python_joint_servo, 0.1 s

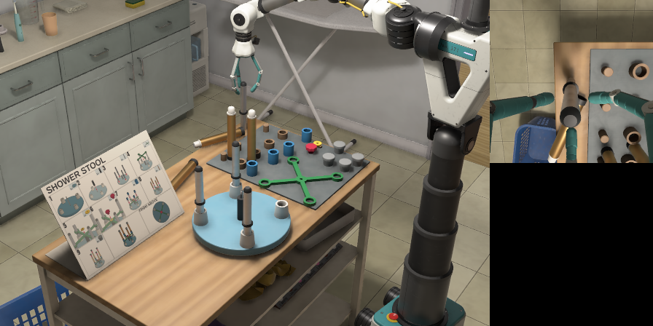R joints 72 110 -116 52 -55 61 41, 71 -866 179, 0 0 -100, 34 94 0, 52, tips 0 -33 199, 28 16 200, -28 16 200. Torso joints 541. Base. Camera 1700 924 1383, -57 -62 -54, -74 67 0
arm.servo_j([1.259, 1.921, -2.032, 0.911, -0.968, 1.070, 0.723])
arm.gripper.move(0.052)
arm.move_thumb(0.000, -0.033, 0.199)
arm.move_index(0.028, 0.016, 0.200)
arm.move_middle(-0.028, 0.016, 0.200)
torso.move(0.541)
base.move(0.000, 0.000, 0.000)

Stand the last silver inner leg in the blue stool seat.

arm.servo_j([1.259, 1.921, -2.031, 0.909, -0.967, 1.072, 0.721])
arm.gripper.move(0.046)
arm.move_thumb(0.000, -0.029, 0.199)
arm.move_index(0.024, 0.014, 0.200)
arm.move_middle(-0.024, 0.014, 0.200)
